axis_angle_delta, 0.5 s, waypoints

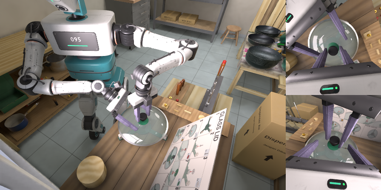R 365 319 81, 27 79 -55, 95 -33 0, 128. L 369 331 100, 0 0 -100, -65 76 0, 52. Base. Camera 834 355 716, -70 -4 -71, -5 100 0

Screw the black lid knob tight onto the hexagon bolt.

right position: 0.1 -0.2 -1.0; rotation: -0.95 0.19 -0.25 1.4
left position: 0.2 -0.1 -0.1; rotation: 0.00 0.00 1.00 65.6
base: 0.0 0.0 0.0
